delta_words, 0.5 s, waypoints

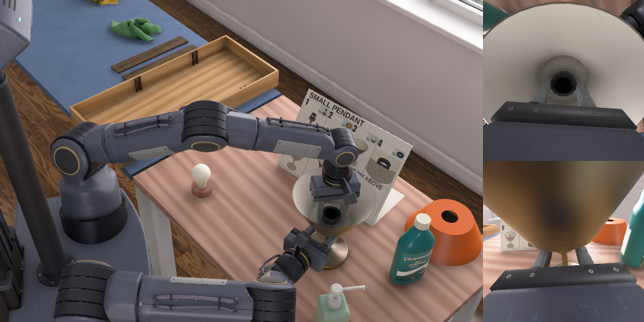R 218 1219 1006, 64 3 77, 77 0 -64, 44. L 218 1166 1008, 0 100 0, -99 0 -14, 48. Base. Camera 1323, 0 70 71, 100 0 0

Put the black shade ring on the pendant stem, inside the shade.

R right 0 tipaway 0 close 10 L down 3 tipnear 1 cw 65 close 9 B500500500
